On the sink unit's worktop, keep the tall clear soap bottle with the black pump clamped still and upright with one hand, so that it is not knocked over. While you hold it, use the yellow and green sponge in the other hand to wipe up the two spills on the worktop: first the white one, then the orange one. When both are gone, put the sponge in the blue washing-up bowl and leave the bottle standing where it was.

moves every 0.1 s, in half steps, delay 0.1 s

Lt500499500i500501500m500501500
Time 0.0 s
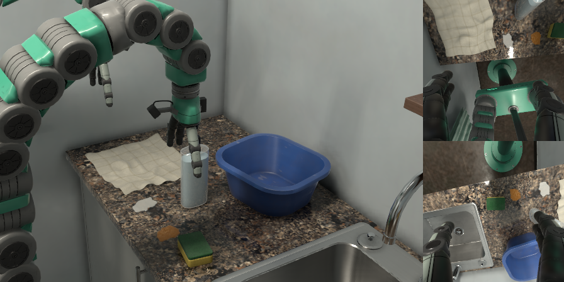C528 R490653519500600500462500593126t500425646i512574647m488574647e438581484 L433644587500600500538500407126t500575645i512426647m488426647e372578571

R501504501500496500500t500506500i500494500m500494500 L506494500500502497500t500497501i500503501m500503501
R501510501500490500500t500512500i500489500m500489500 L517486496498508493500t500488504i500509503m500509503
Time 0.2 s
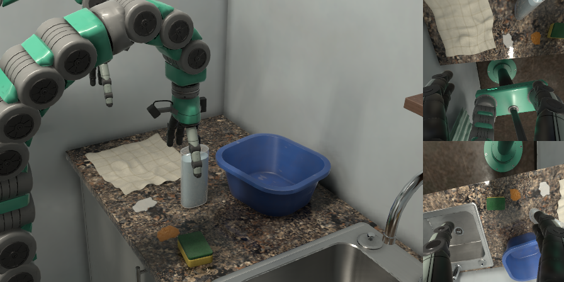C528 R490654519500600500460500592125t500428646i512570647m488570647e438582484 L433644587501600500537499407126t500573646i512428647m488428647e372578571

R503520503500484500500t500511500i500489500m500489500 L531476492495514488500t500496501i500503501m500503501
R503528503500476500500t500510499i500490499m500490499 L542468489495520482500t500489503i500509502m500509502
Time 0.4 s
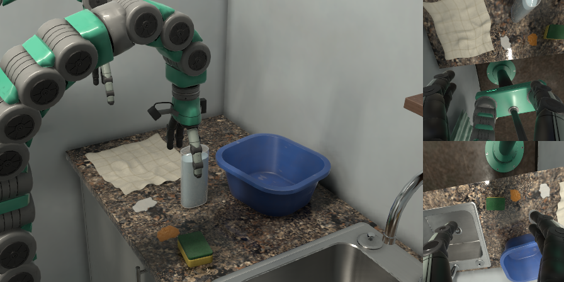C528 R491656520500600500454500589109t500436646i512562647m488562647e439582483 L438641586507600497531496405119t500568648i512432648m488432648e373578572

R504532504500470500500t500507500i500496500m500496500 L549462487494522479500t500505497i500497498m500497498
R504534504500468500500t500506500i500496500m500496500 L553458485494524476500t500498500i500502500m500502500
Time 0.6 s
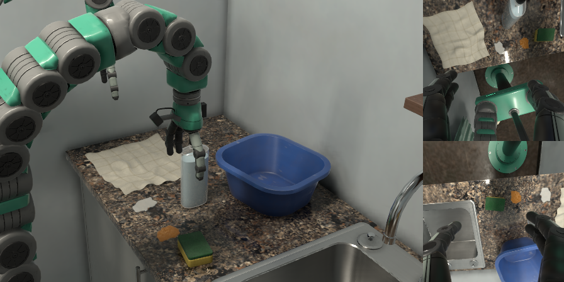C528 R491659520500600500446500584102t500440646i512559647m488559647e440584483 L442637585512599496524493403113t500565648i512434649m488434649e373578574

R504536504500468500500t500499501 L557458487493526475500t500507497i500495498m500495498
R504536504500466500500t500506502i500489501m500489501 L556464488493526475500
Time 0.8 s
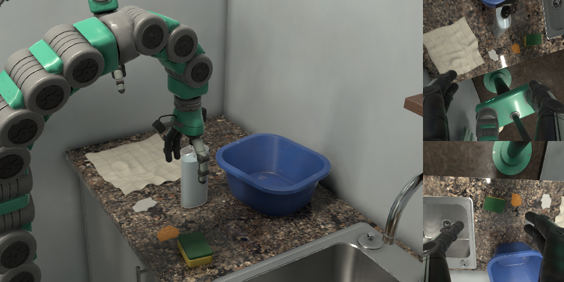C528 R491663520500600500437500577099t500442646i512558647m488558647e442585482 L448633583520598491514488402118t500568647i512432648m488432648e374578576

R504536504500466500500t500500499i500497500m500497500 L553476491493526475500
R503536505500466500500t500503500i500497500m500497500 L549486496493526475500
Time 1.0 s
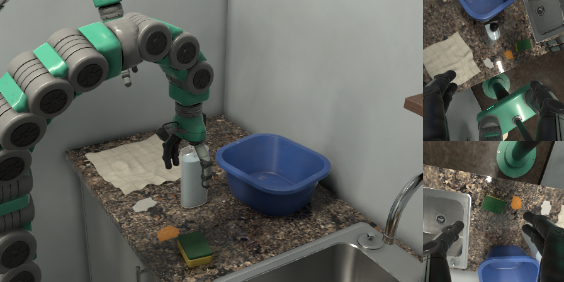C528 R492668521500600500425500566092t500444646i512553647m488553647e444587482 L455629582529594485500484401124t500572645i512430647m488430647e375578579

R504536504500468500500t500514499i500491500m500491500 L544500499491526476500
R504534504501468499500t500501500i500500499m500500499 L541514505493526475500
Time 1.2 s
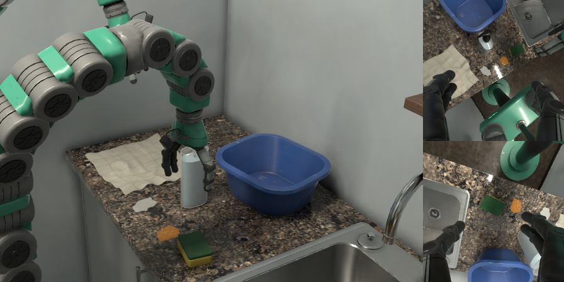C528 R492671521500600500419500559088t500446646i512552647m488552647e446589481 L459629582534592481492482402125t500572645i512430647m488430647e375579583

R506534505501466499500t500497499i500504499m500504499 L535532512493524475500
R504534504500466500500 L529548515493524475500
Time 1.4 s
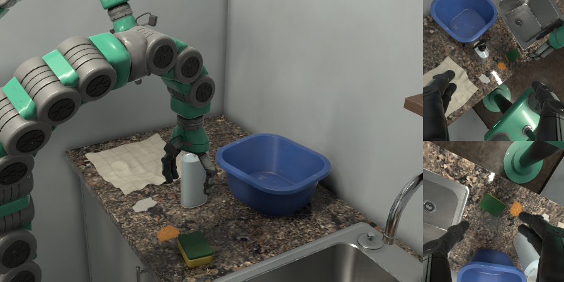C528 R493675522500600500412500548086t500447646i512551647m488551647e447590480 L463632583540588475481481404125t500572645i512430647m488430647e374582588

R503536503500468500500 L527558518493526475500
R504536504500468500500 L524564518493526475500
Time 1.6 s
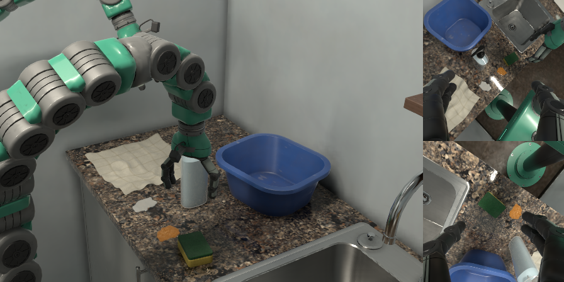C528 R493679522500600500407500537094t500444646i512555646m488555646e449592480 L466638585545583468470480407125t500572645i512430647m488430647e373586595

R504536504500466500500 L524566521493524475500
R506536505500466500500 L524568521493524475500
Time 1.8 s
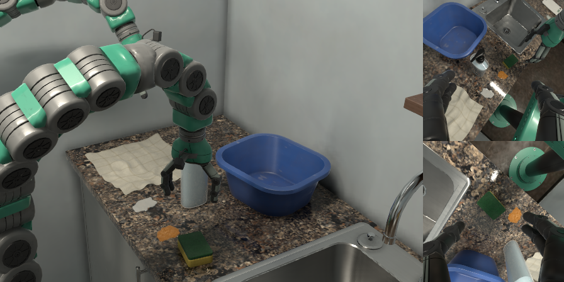C528 R494683522500600500403500525095t500443646i512555646m488555646e452594479 L469645587549578461459481411125t500572645i512430647m488430647e373592603

R505536507501468499500 L524570521494526476500
R504536504500468500500 L524570521494526476500
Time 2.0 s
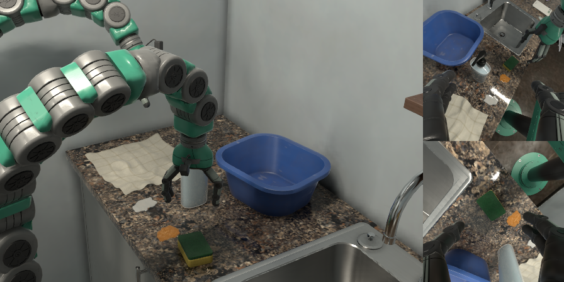C528 R494687523500600500401500513095t500443645i512555646m488555646e454597479 L472652589552572454449483416125t500572645i512430647m488430647e373600611

R503538503499466499500 L525570523494524476500
R503542503500466500500 L527568521494524476500
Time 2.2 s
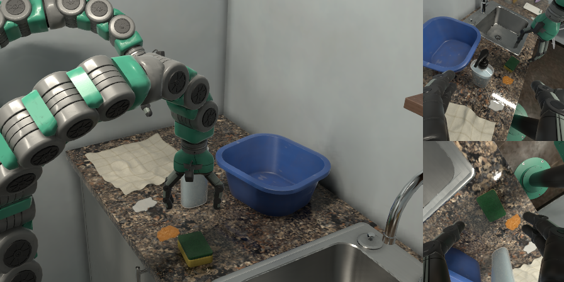C528 R495691524500600500400500500095t500443645i512555646m488555646e456599479 L475660591553566448440486421125t500572645i512430647m488430647e375608618

R504544504500468500500 L525568520493526478500
R504544504500468500500 L525570520493526478500e537582546
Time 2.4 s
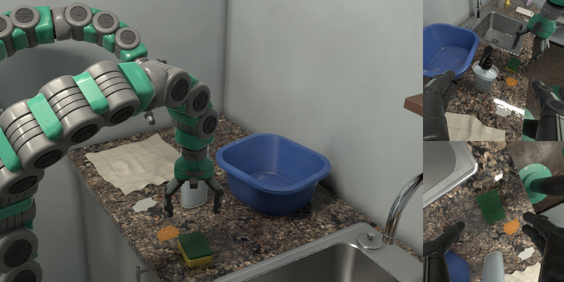C528 R495696524500600500401500488095t500443645i512555646m488555646e458602479 L478667593553560440432489428125t500572645i512430647m488430647e378618624

R503546503500468500500 L527568521493524478500e540570536
R503548503501470499500 L525562523494522479500e544558529
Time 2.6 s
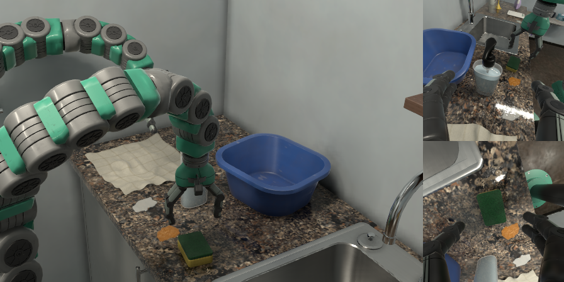C528 R495701524499600500403499476095t500443645i512555646m488555646e460605479 L480674595552554434424493435125t500572645i512430647m488430647e383626628

R501544501501476499500 L521550519496518483500e541546520
R500534500500484500500 L513536509498514487500e529532512
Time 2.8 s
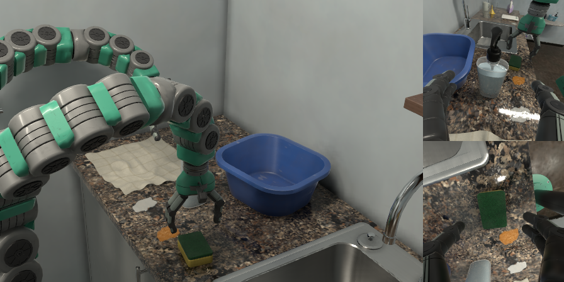C528 R496706525500600500406500467095t500443645i512556646m488555646e462607479 L483680597551549429420497441125t500572645i512430647m488430647e388631631

R500520500500492500500 L509520505499506492500
L504506504500502497500
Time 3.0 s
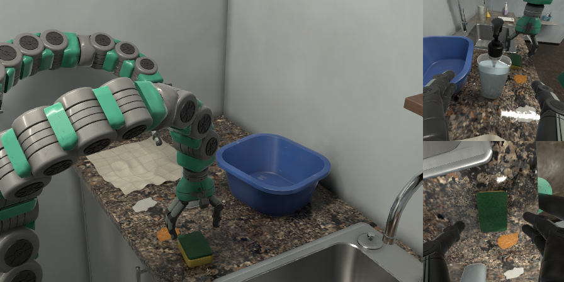C528 R496708525500600500407500463095t500443645i512556646m488555646e463609479 L484682597550547427418500443125t500572645i512430647m488430647e390633632

R500500500
L500500500
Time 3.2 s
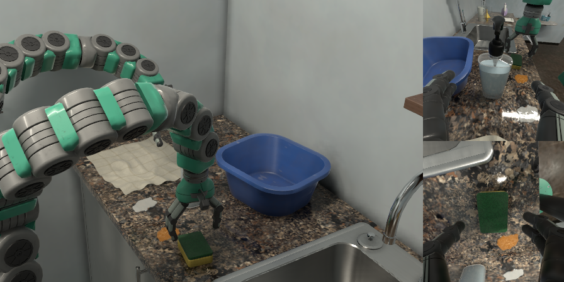C528 R496708525500600500407500463095t500443645i512556646m488556646e463609479 L484682598550547427418500443125t500572645i512430647m488430647e390634632

R500500500t500502500i500498500m500498500 Lt500499500
R501510499t500508500i500494500m500494500 L501502496497500497500t500493500i500506500m500506500
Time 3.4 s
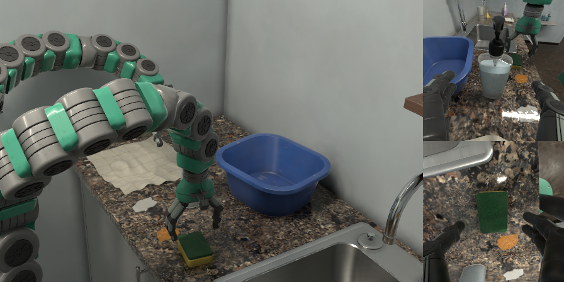C528 R496709525500600500407500463093t500444645i512555646m488555646e463609479 L484682597550547427418500443124t500572645i512430647m488430647e390634632

R501524499t500507500 L505504491494500495500t500488500i500511500m500511500
R503538500t500504500i500494500m500494500 L512510484488500492500t500492501i500502500m500502500e505520507
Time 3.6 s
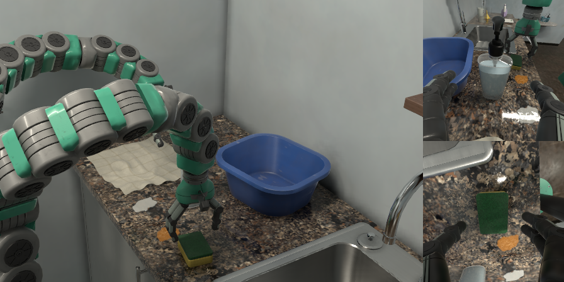C528 R496711524500600500407500463085t500449645i512551646m488551646e464610479 L484683597551544426418500443113t500566646i512435647m488435647e390635632

R501548501i500496500m500496500 L518514476484500488500t500493502i500504501m500504501e510530509
R499546499 L521518470479500487500t500503500i500502500m500502500e513544509
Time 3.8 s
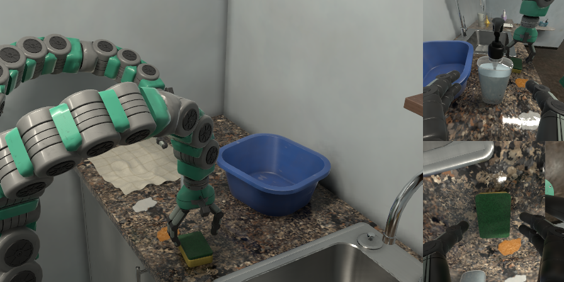C528 R496717524500600500407500463081t500450646i512548646m488548646e465612481 L487684593553536423418500443107t500561647i512436647m488436647e391638633

R499538499t500501500 L523520465476500484500t500501499e517552507
R500524500i500497500m500497500 L525520463478500486500t500500499e522550506
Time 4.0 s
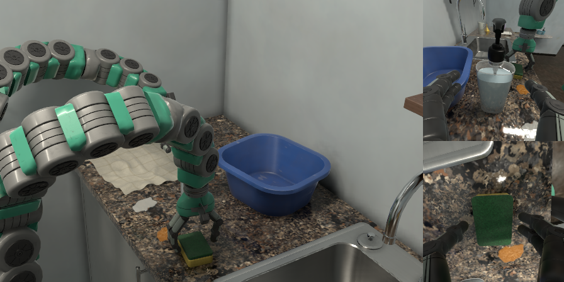C528 R496721525500600500407500463081t500450645i512548646m488548646e467614482 L490687589555526420418500443106t500563646i512440647m488440647e393644634

Rt500508500i500492500m500492500 L523516465482500487500t500496499i500502499m500502499e525538498
Rt500501500i500498500m500498500 L521512468490500491500t500490502i500507501m500507501e524524494
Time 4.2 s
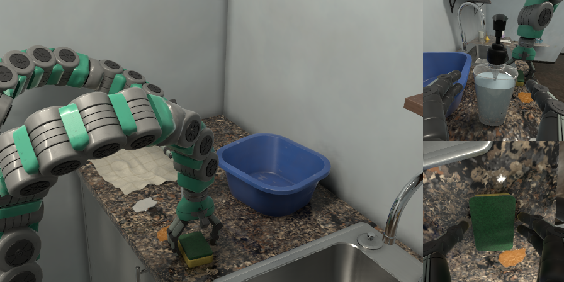C528 R496721524500600500407500463077t500452646i512545646m488545646e467614482 L492687586555520419417500444104t500561646i512440647m488440647e396648634

Rt500501500i500502500m500502500 L518510473496500496500t500499500i500501500m500501500e522508493
Rt500498500 L513506482t500495501i500505501m500505501
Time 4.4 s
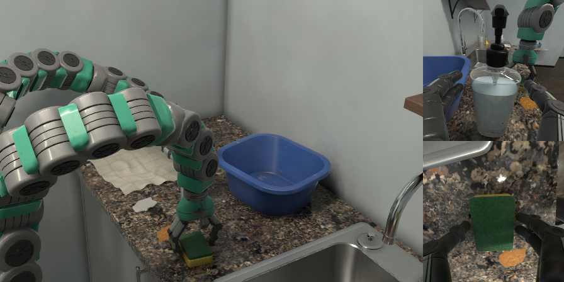C528 R496721524500600500407500463074t500453646i512544646m488544646e467614482 L494688583555517419417501444096t500557647i512443647m488443647e398649633

Lt500487500i500511500m500511500
Lt500499500i500501500m500501500
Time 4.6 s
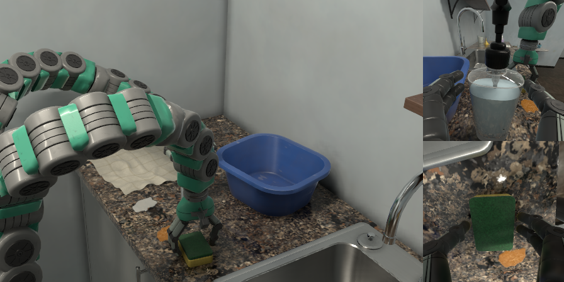C528 R496721524500600500407500463077t500452646i512547646m488547646e467614482 L494689582556518419417500444090t500554647i512446648m488446648e399649633

Lt500506499i500495499m500495499
Lt500510498
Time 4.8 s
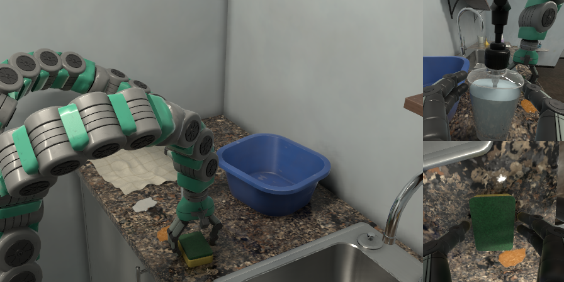C528 R496721524500600500407500463078t500452646i512547646m488547646e467614482 L494689582556518419417501444090t500554647i512446648m488446648e399649633

Rt500506500i500494501m500494501 Lt500503499i500506499m500506499
R501502499t500512500i500488501m500488501 L501500499i500510499m500510499
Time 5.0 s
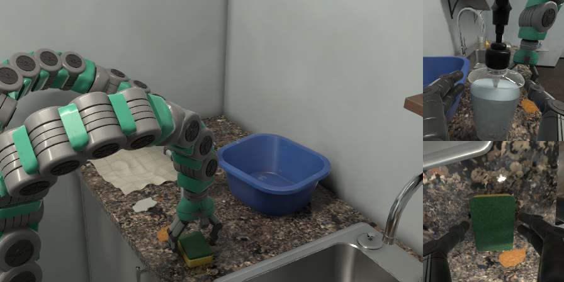C528 R496721524500600500407500463076t500453646i512546646m488546646e467614482 L494689582556518419417501444098t500559645i512444647m488444647e399649633

Rt500512500i500488500m500488500 Li500511500m500511500e506494500
R500502500t500511500i500488500m500488500 L501500499i500511500m500511500
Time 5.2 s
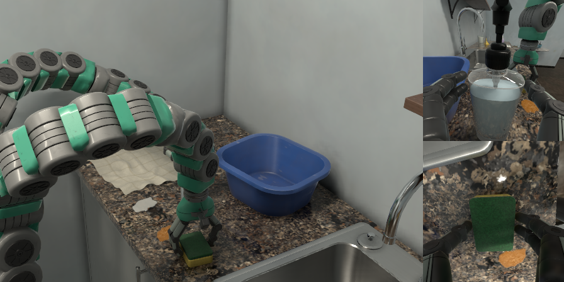C528 R496721524500600500407500463060t500461646i512538647m488538647e467614482 L494689582556518419417501444088t500558646i512452646m488452646e399649633

Rt500511500i500488500m500488500 Lt500498500i500502500m500502500
Rt500512500i500488500m500488500 Lt500493500i500502500m500502500
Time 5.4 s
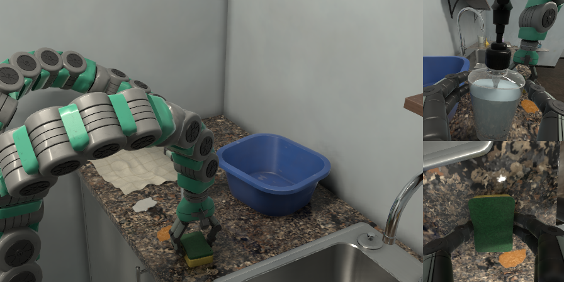C528 R496722524500600500407500463053t500464646i512535647m488534647e467614482 L495689582556518419417500444084t500557646i512456647m488456647e399648633

Rt500500499i500487499m500487499 Lt500488501i500505500m500505500
Ri500486499m500486499 Lt500484500i500509499m500510499
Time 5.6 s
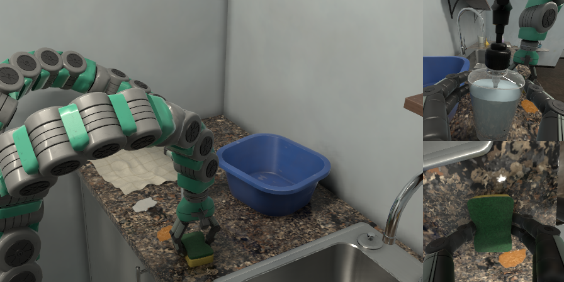C528 R496721524500600500407500463047t500466646i512530647m488530647e467614482 L495689582556518419417500444078t500552646i512456647m488456647e399648633

Rt500497499i500486499m500486499
Rt500508499i500498499m500498499 Lt500486499i500513499m500513499
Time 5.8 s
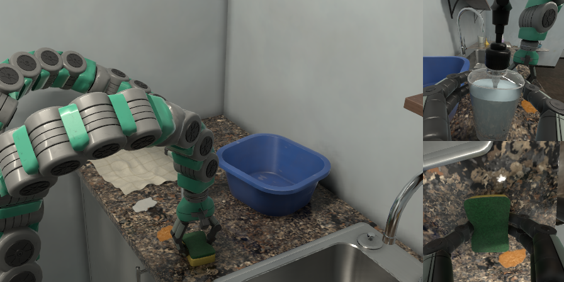C528 R496721524500600500407500463047t500460646i512524647m488524647e467614482 L495689582556518419417500444074t500549646i512457646m488457646e399648633

Rt500516498i500497498m500497498 Lt500486499i500513499m500513499
Rt500521497i500494497m500494497
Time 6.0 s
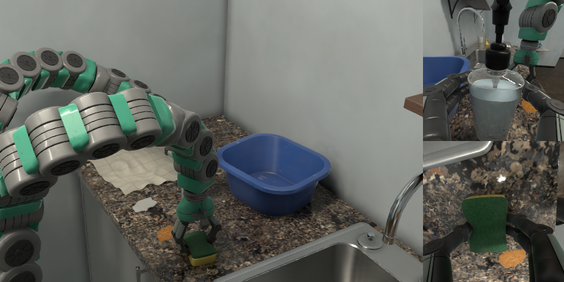C528 R496721524500600500407500463045t500463646i512526647m488525647e467614482 L495689582556518419417501444073t500549646i512458646m488458646e399648633

Rt500518496
Rt500515496i500490497m500490497
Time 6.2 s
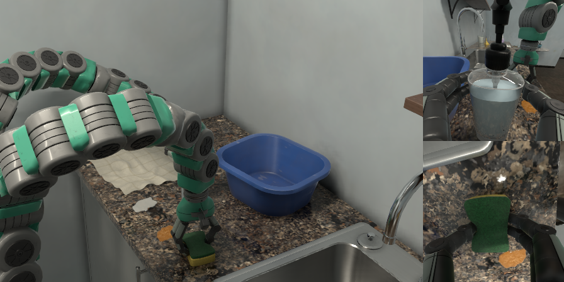C528 R496721524500600500407500463036t500471645i512525646m488524646e467614482 L495689582556518419417501444073t500549646i512458646m488458646e399648633

Rt500513497
R500496500i500490497m500490497
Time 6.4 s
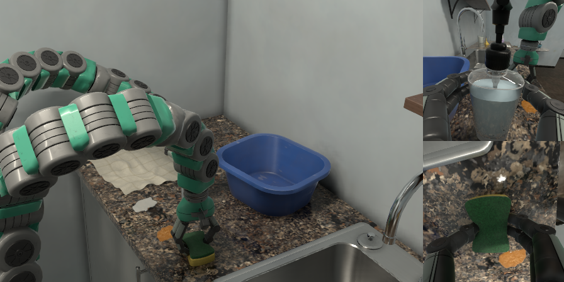C528 R496722524500600500407500463033t500473644i512523646m488523646e467614482 L495689582556518419417501444073t500549646i512458646m488458646e399648633

R499480501500504500500t500512498i500491498m500491498
R495462506500510500500t500511497i500491498m500491498
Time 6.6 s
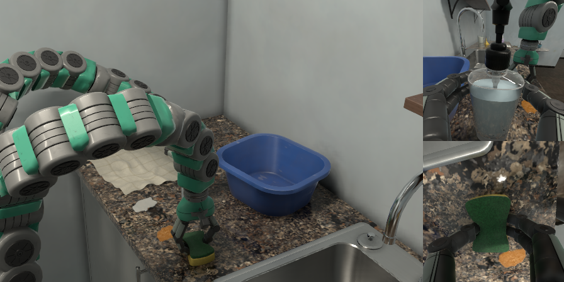C528 R496718524500600500406500465031t500474645i512522646m488522646e467613481 L495689582556518419417501444073t500549646i512458646m488458646e399648633

R487450518500518500500t500511497i500491498m500491498
R475450534500524500500t500511497i500490498m500491498
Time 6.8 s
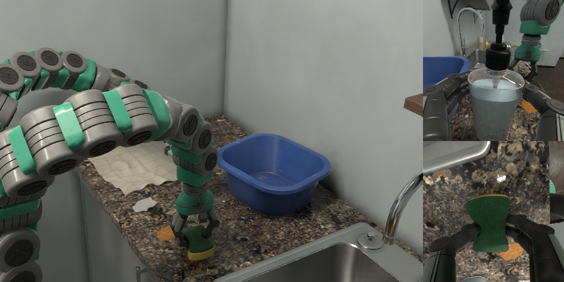C528 R495714526500600500404501470030t500475645i512522646m488522646e464610482 L495689582556518419417501444073t500549646i512458646m488458646e399648633

R462466552499530501500m500491498
R453484562500534503500t500512497m500491498
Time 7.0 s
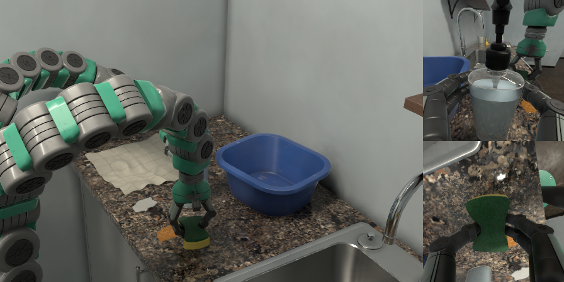C528 R490710533500600500401500484028t500475645i512521646m488521646e461607486 L495689582556518419417501444073t500549646i512458646m488458646e399648632

R447496568501534501500
R446502570500534500500i500491498m500491498
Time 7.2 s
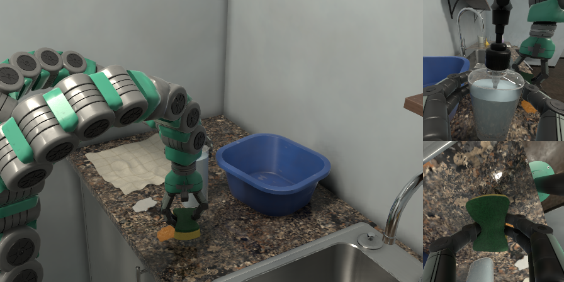C528 R485709538500600500400500494028t500476645i512521646m488521646e457605493 L495689582556518419417501444073t500549646i512458646m488458646e399648632

R448504571500534500500i500490497m500490497
R446504573501534501500t500512496
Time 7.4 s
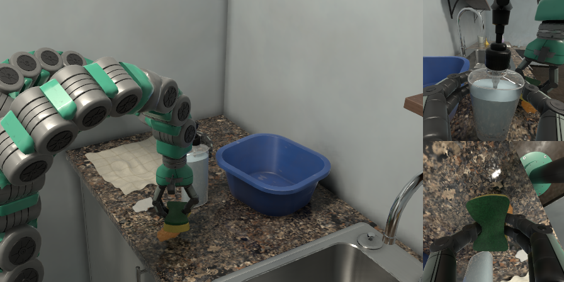C528 R480710546500600499400500507027t500476645i512520646m488520646e453604501 L495689582556518419417501444073t500549646i512458646m488458646e399648632

R446504570501534501500
R446504570501536501500e456494571
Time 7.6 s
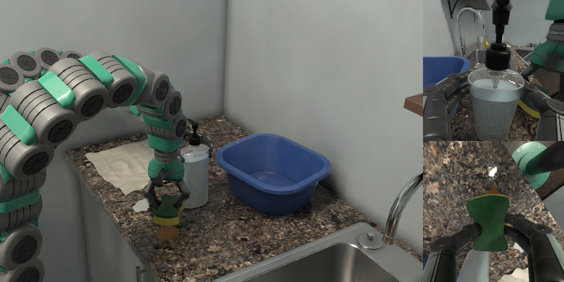C528 R474710554500600500402500519027t500476645i512520646m488520646e450603509 L495689582556518419417501444073t500549646i512458646m488458646e399648632

R448502571501536501500
R448502571500534500500
